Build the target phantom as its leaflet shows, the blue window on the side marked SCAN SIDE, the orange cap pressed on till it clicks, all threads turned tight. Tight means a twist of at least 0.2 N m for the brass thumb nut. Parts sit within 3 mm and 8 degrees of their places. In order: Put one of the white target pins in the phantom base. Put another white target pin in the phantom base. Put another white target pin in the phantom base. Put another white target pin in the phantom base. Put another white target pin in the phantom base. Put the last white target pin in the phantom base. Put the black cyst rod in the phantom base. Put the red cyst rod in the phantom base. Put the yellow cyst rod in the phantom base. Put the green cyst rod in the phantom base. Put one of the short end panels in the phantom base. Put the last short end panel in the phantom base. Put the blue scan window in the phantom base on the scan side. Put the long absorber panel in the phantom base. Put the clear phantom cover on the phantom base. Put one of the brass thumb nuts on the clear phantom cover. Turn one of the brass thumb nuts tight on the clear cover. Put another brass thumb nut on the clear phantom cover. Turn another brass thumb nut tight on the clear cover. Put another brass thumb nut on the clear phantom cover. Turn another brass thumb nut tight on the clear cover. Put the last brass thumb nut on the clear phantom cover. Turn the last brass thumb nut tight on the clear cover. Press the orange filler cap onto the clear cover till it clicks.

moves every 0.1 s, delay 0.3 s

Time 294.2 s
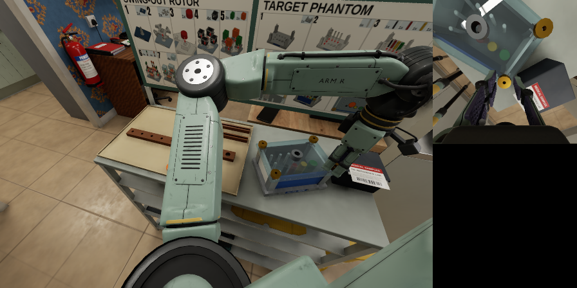C548 R581593315500600500570500572030e493544328 E477547

R501500500500555500500
R500500500500556500500e504518506
R500500500500556500500e502512504
R500500500500557500500e500500500
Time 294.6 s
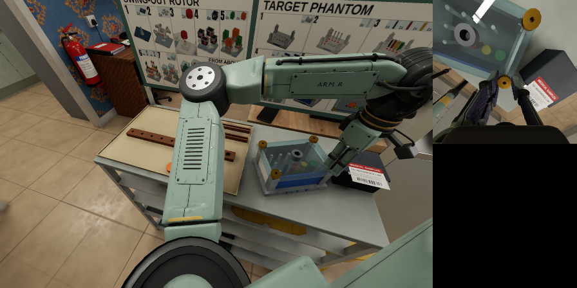C548 R581593315499600500592501538025e494548330 E477547

R500500500500557500500
R500500500500555500500e499497499
R500500500500556500500e498499500
R500500500500556500500e498499500
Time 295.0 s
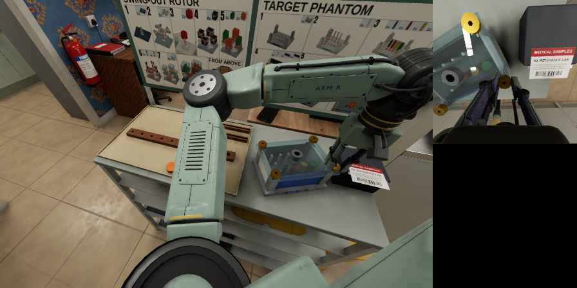C548 R581593315500600500585500448024e495553332 E477547

R500500500500556500500e499500500
R500500500500556500500e501504501
R500500501500557500500e499500500
R500500501500556500500e499500500
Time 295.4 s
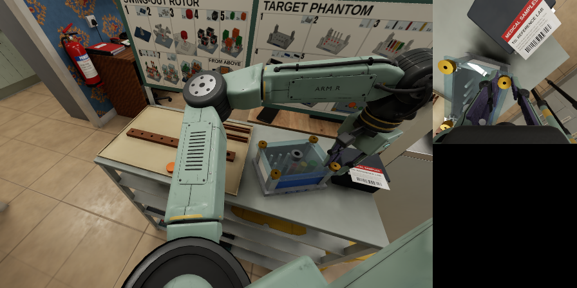C548 R581593315500600500520500402024e495553331 E477547

R500500501500556500500e500497499
R500500501500556500500e500497499
R500500501500557500500e500500500
R500500501500557500500e500500500
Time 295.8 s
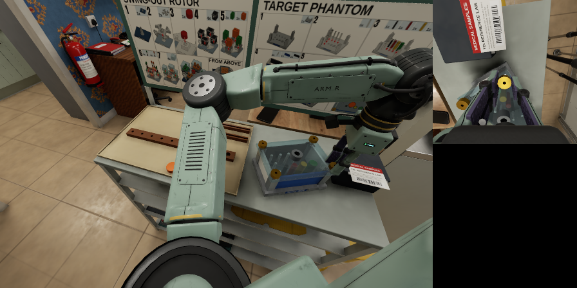C548 R581593315500600500449500414024e495553332 E477547

R500500501500556500500e500503501
R500500501500556500500e500497499
R501500501500557500500e501500500
R501500501500556500500e502503501
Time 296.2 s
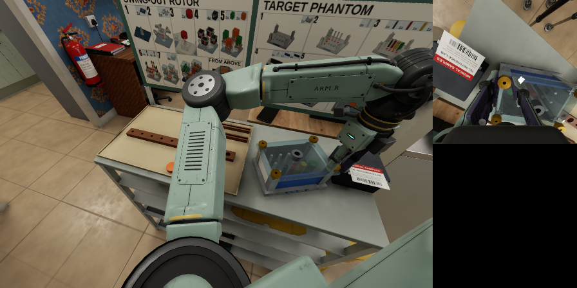C548 R581593315500600500401500490024e494553332 E477547

R501500501500556500500e501500500
R501500501500556500500e502501500
R501500501500556500500
R501500501500553500500e501501500
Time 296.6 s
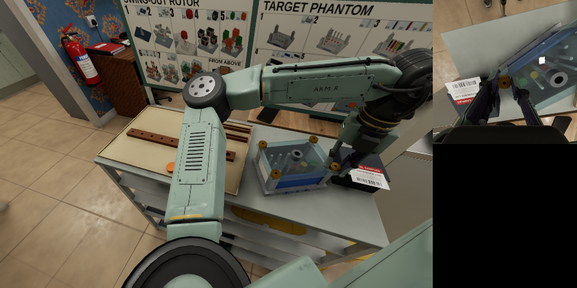C548 R581593315500600500426500567024e495553332 E477547

R501500501500534500500e498492498
hold
R501500500500502500500
hold
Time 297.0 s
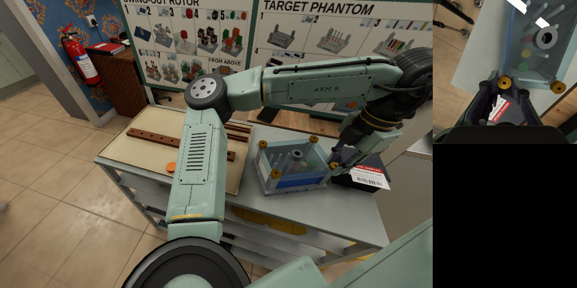C548 R581593315499600500486500599024e495554332 E477547

hold
R501500500500499499510
R501499500500495499500
R500499500500476500500e497490497
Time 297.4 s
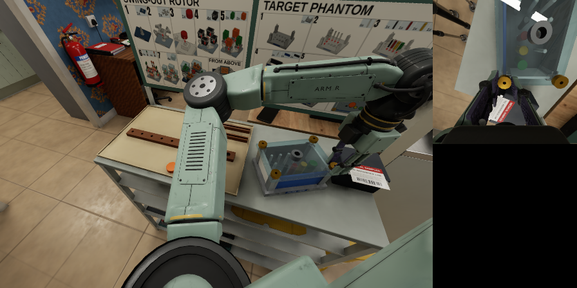C548 R581593315499600500488500599024e495554332 E477547

R499500500500456500500
R500500500501445500500e495482494
R500500500500444500500e495479492
R500500500500443500500
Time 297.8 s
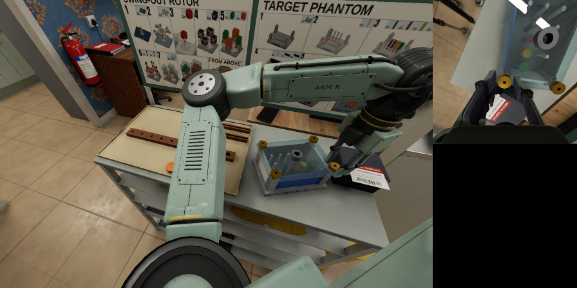C548 R581593315500600500456500590034e494551331 E477547

R499500500500443500500e498495498
R500500500500444500500
R500500500500445500500e501502501
R500499499500444500500
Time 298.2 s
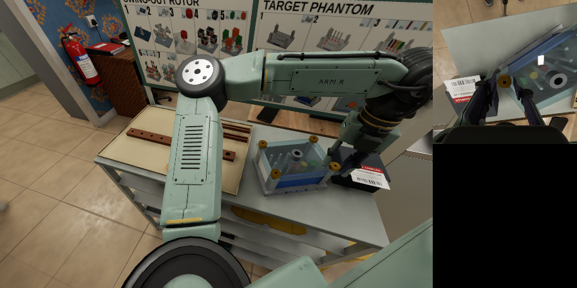C548 R581593315500600500407500537034e492544328 E477547

R500500499500444499500e500502501
R500500500500443500500
R501500500500443500500e501503501
R501500500500444500500
